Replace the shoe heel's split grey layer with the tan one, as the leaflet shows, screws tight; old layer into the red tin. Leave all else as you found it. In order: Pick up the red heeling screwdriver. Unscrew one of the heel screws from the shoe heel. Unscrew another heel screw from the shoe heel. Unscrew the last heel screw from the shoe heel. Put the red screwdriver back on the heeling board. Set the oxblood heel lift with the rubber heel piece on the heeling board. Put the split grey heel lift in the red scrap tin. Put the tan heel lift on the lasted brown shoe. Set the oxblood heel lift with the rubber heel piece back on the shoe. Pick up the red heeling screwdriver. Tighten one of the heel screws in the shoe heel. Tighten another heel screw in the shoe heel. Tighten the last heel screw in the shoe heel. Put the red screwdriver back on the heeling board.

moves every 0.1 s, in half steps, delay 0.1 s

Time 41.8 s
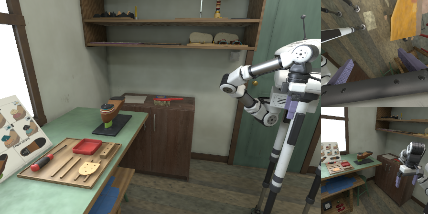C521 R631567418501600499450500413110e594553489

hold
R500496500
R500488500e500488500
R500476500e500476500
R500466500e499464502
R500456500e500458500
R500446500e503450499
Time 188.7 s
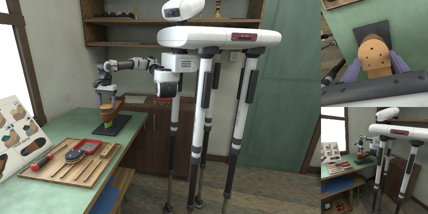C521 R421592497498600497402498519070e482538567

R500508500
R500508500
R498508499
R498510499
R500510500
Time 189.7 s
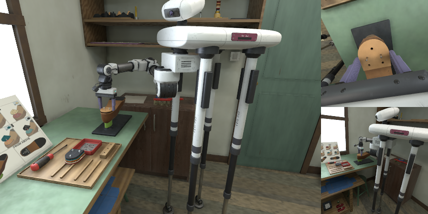C521 R421597497498600497402498519070e482540567

R500506500
R500504500
hold
hold
R500502500500500500510
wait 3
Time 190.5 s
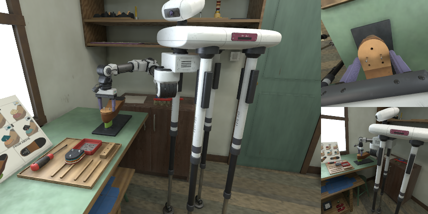C521 R421598497498600497402499519070e481541567

hold
R500502500
R500492500
R500476500
R498464490
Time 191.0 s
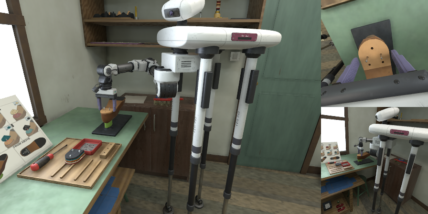C521 R421597497498600497402499519080e481541567

R495464476
R492474450
R486486424
R480498401
R478506387
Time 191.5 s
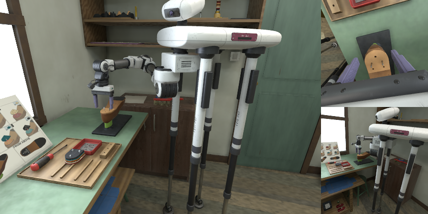C521 R419591485498600497402499519080e473535563

R477514380
R475520379
R473530383500500500500
R472540387
R472544387502500501500
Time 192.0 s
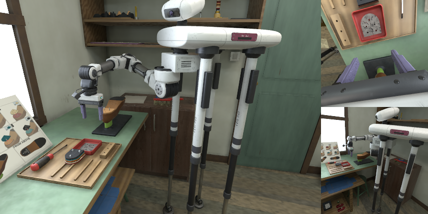C521 R413596456499600498402499519080e447532544

R472546387
R471546388502500501500
R472548391501500498500
R475548404
R479552425500500500500
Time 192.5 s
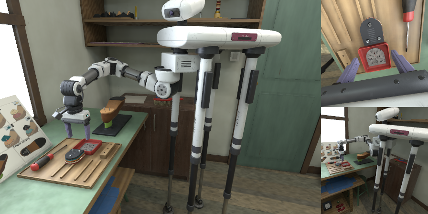C521 R406607428500600500402500519080e428536518

R486550452
R493542477
R496528494
R498514499
hold
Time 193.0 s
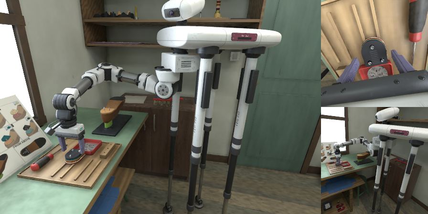C521 R404617419500600500402500519080e422543506

hold
hold
R499510502
R501522503
R502532501
R502536501
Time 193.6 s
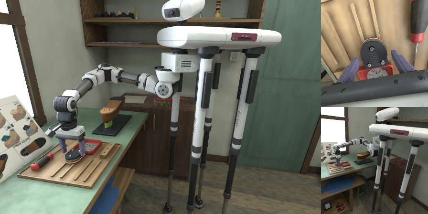C521 R404620419500600500402500519080e422544506

R500532500502500501500
R500524500
R500512500
hold
R500500500
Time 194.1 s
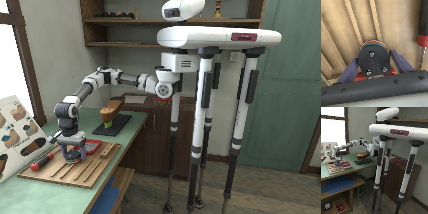C521 R404626419500600501402500519080e421547505

R500500500500500500484
hold
hold
hold
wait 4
R500482500e501498503
